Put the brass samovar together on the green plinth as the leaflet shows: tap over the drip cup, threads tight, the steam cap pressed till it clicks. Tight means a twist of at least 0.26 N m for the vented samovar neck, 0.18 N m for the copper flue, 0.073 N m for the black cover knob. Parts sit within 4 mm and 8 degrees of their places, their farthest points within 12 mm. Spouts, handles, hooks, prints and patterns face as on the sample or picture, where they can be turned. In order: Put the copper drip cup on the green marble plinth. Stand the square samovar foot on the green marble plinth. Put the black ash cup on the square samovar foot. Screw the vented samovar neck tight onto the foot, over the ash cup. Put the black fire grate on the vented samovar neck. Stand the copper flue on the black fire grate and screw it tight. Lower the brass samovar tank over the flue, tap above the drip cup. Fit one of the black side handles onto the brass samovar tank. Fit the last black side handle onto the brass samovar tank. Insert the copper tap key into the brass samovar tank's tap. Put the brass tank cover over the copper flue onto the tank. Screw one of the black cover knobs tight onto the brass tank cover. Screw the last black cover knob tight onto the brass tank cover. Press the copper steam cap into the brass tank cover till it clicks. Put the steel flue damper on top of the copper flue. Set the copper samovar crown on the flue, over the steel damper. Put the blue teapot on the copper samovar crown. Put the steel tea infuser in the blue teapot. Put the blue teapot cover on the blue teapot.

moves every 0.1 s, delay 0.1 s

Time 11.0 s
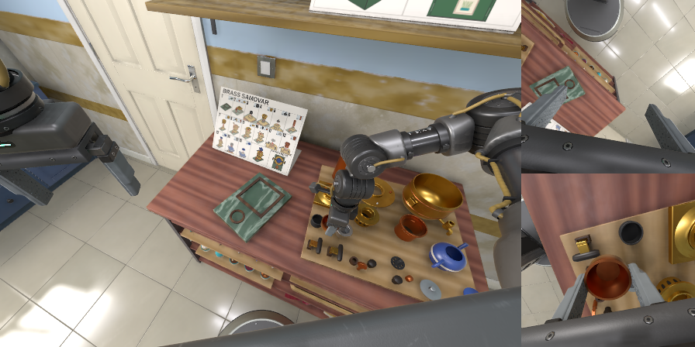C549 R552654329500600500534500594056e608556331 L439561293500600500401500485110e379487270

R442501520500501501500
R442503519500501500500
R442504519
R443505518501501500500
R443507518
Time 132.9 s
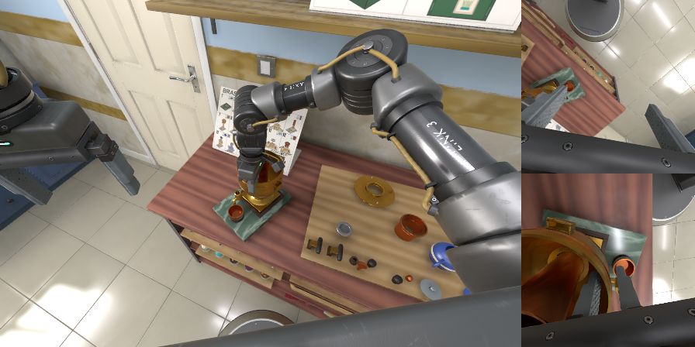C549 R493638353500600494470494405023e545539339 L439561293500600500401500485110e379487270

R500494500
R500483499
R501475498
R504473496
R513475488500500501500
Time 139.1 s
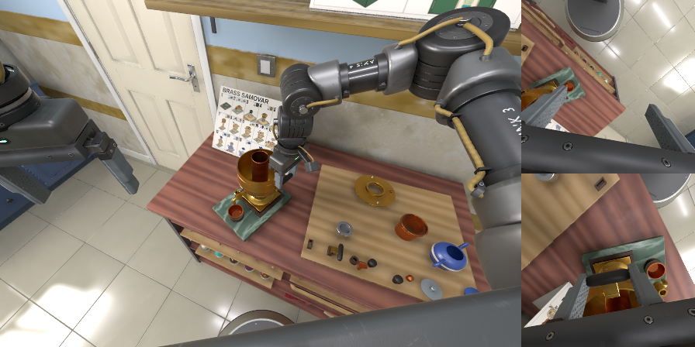C549 R518626351500600500429500429054e573532340 L439560293500600500401500485110e379486269

hold
hold
hold
R501501500
R501504500
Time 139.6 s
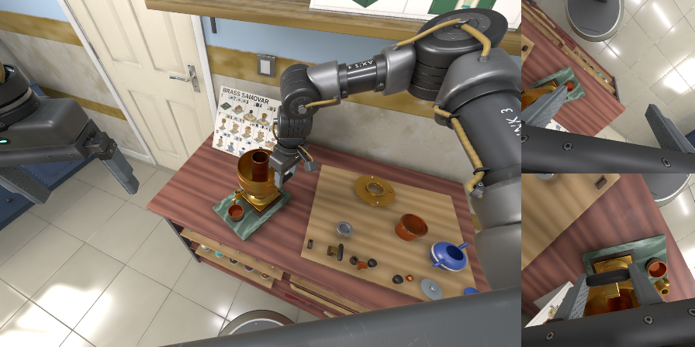C549 R518626352500600500429500429054e572532340 L439560293500600500401500485110e379486269

R501505500500499500500
R501506500
R501506500e499501501
R500506500
R500506500
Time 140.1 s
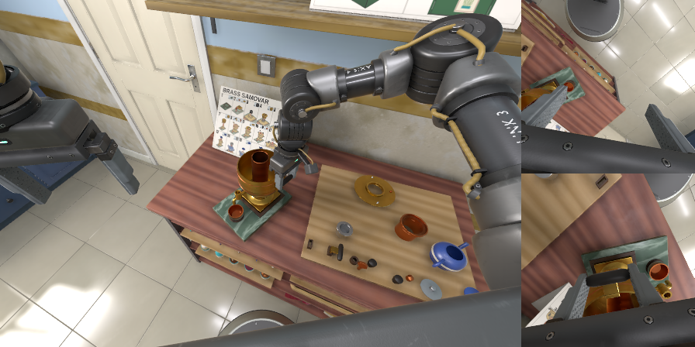C549 R518629352500600500430500429054e573534340 L439561293500600500401500485110e379487269

R500506500
R500505500
R500505500
R500506499
R500506499
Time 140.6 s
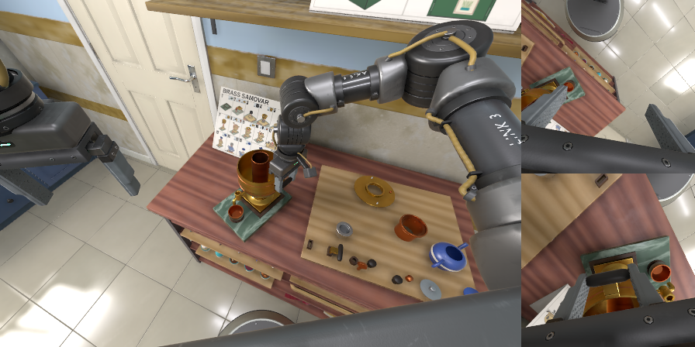C549 R518632352500600500430500429054e572536341 L439561293500600500401500485110e379487270

R500506500
R500505500
R500505500
R500505500
R500506500
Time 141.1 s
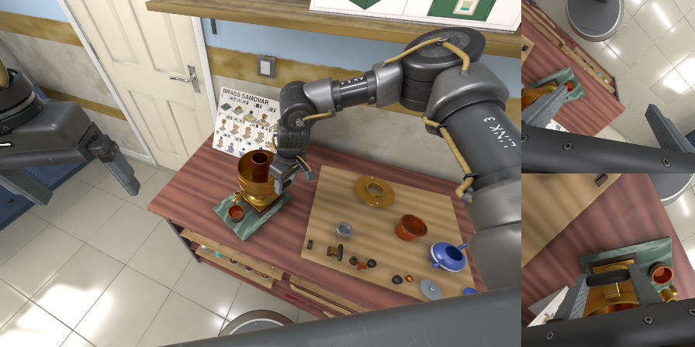C549 R518635352500600500430500429054e572538341 L439561293500600500401500485110e379487270

R500506500
R500506499
R500505500
R500505500
R500505500
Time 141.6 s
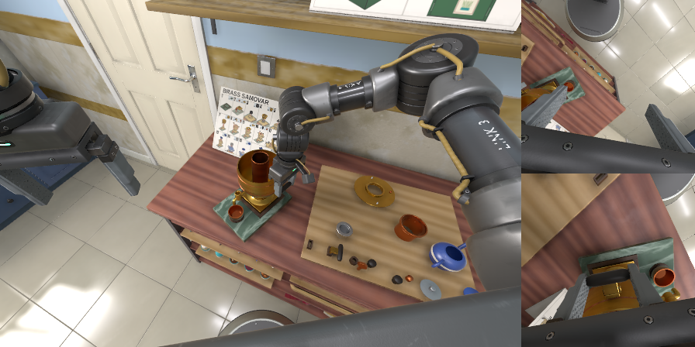C549 R518638352500600500430500429054e571540341 L439561293500600500401500485110e379487270

R501505499
R500500500
hold
R500499501
hold
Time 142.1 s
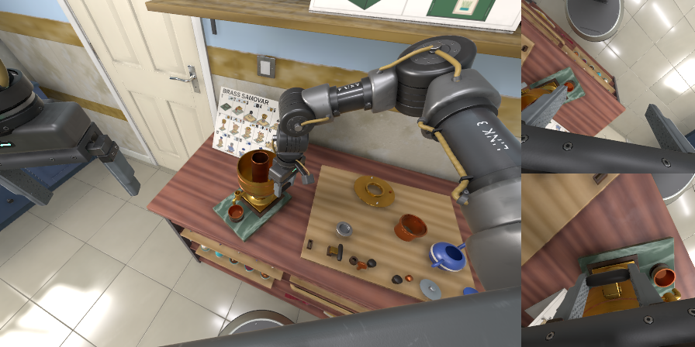C549 R518638352500600500430500429054e571541341 L439561293500600500401500485110e379487270

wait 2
R500500499500500500513
hold
R500499500
hold
R501498500
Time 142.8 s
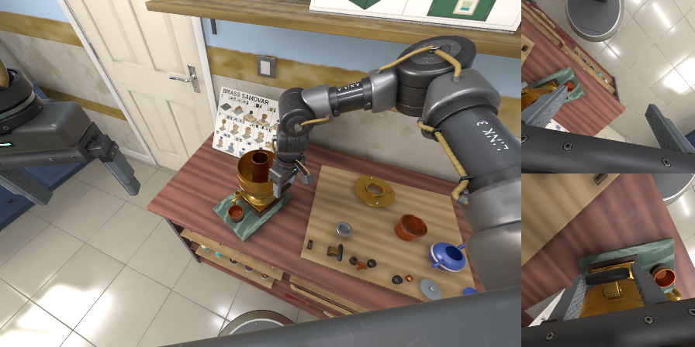C549 R518638352500600500430500429068e571541341 L439561293500600500401500485110e379487270

R501490499
R501480497500499500500
R506475486499495499500
R513479470497492498496
R519495457497489497500
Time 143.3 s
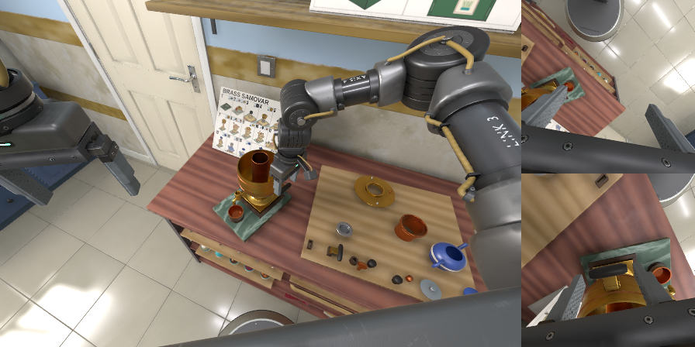C549 R519632350500600500431500427067e573537340 L439561293500600500401500485110e379487270

R522513451497489497500e509505499
R525530454497488496500
R529538461497489496500
R533543468498490497500
R538542472498490498500
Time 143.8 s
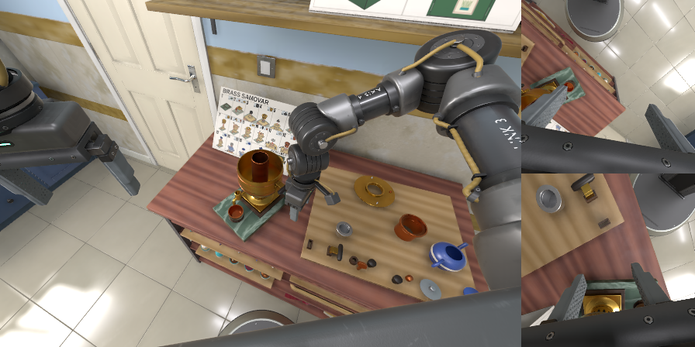C549 R530639330507600496446500416063e578540341 L439561293500600500401500485110e379487270

R543541475498491498500
R546538477498491497500
R548536480499491497500e530526491
R547532482499491498500e532524487
R541527484499493498500e536526485
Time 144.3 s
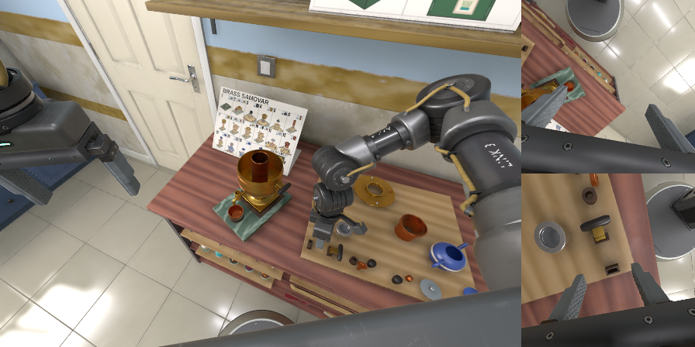C549 R550658319511599495459500409063e590556338 L439561293500600500401500485110e379487270

R533520488500495498500e533526484
R522513492500496499500
R513507496
R505503498
hold
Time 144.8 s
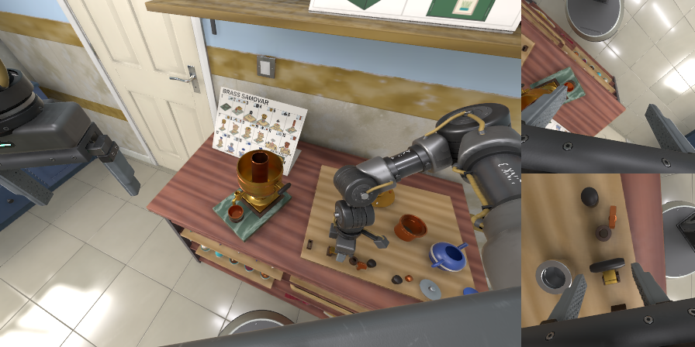C549 R565667314514599495468500405063e603565332 L439561293500600500401500485110e379487270

hold
hold
hold
R501506501
R501512501
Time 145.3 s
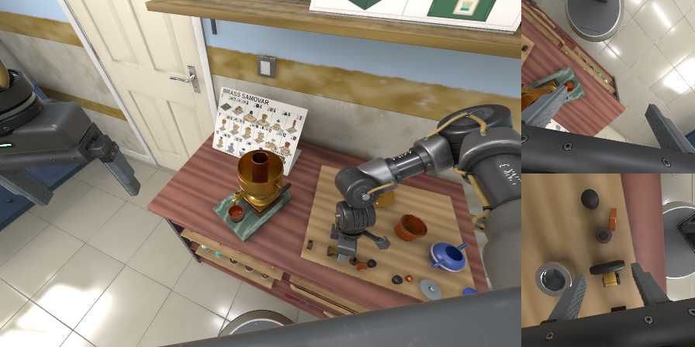C549 R565668313514599495468500405063e604566332 L439561293500600500401500485110e379487270

R502517500
R502517500
R503515500
R502511500
R501506499
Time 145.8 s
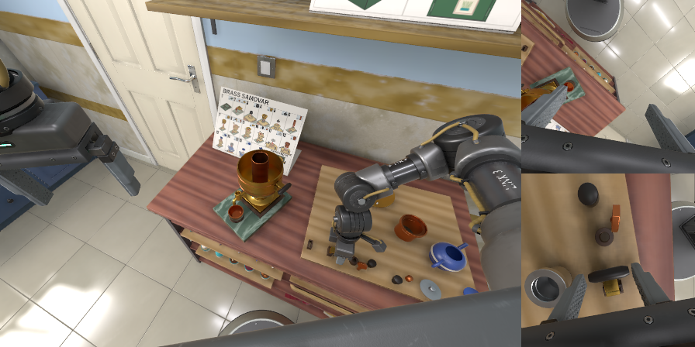C549 R566674314514599495468500405063e604571331 L439561293500600500401500485110e379487270

hold
hold
R500500500500499499480
hold
R500500500500500500500
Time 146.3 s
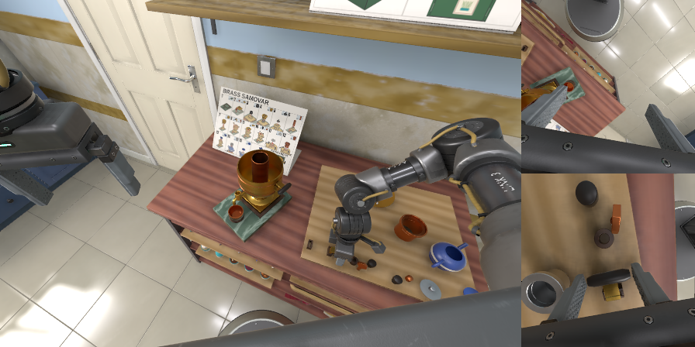C549 R566676313514599495468500405063e604572330 L439561293500600500401500485110e379487270

hold
hold
hold
R500489500
R499479500500499500500
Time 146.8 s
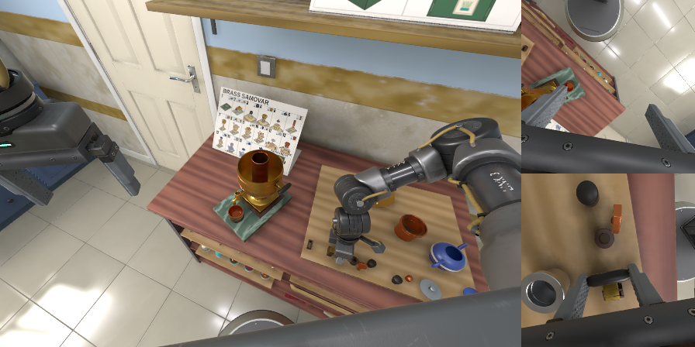C549 R566676313514599495468500405054e604572331 L439561293500600500401500485110e379487270

R495473502500495500500
R490474504500489499500e486480511
R483473508500484499500e477478514
R477471510500480499500e469475516
R472469512500479499500e467473516
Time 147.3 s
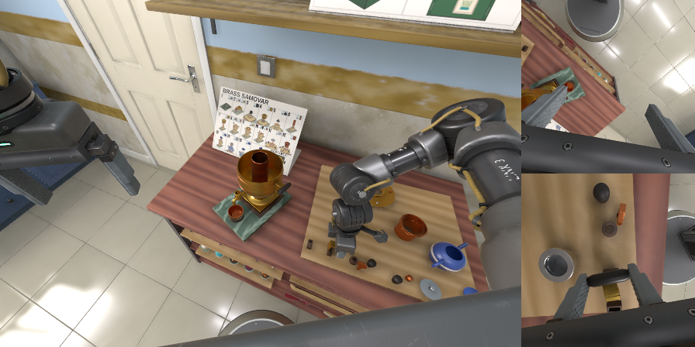C549 R562664315515599498483500401054e600564334 L439561293500600500401500485110e379487270

R471469513500479499500e465475513
R470469514500479499500e468475511
R470470514500479499500e464468510 Le500500501
R469470515500479499500e463461508
R468471516500479499500e464462505
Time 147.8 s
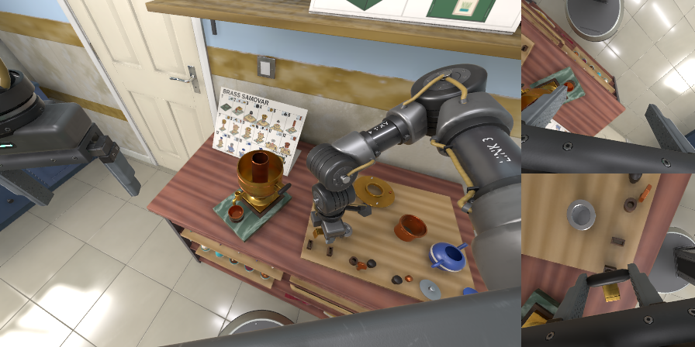C549 R548649322517599504518500402054e584551340 L439562293500600500401500485110e379487270

R467471517500479499500
R468472517500479499500
R468473517500478500500
R468474518501479500500
R468476518501479500500e471469494
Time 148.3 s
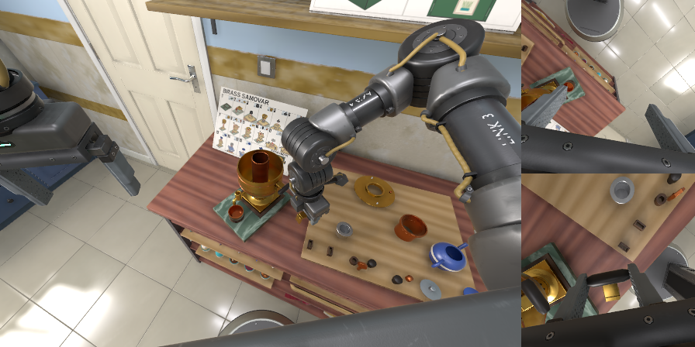C549 R533636329516598509551500414054e570536341 L439561293500600500401500485110e379487270

R468477519501479499500e472467493
R467477519501479499500e474470492
R466478520500479500500
R467479521501479500500
R468481522501479500500
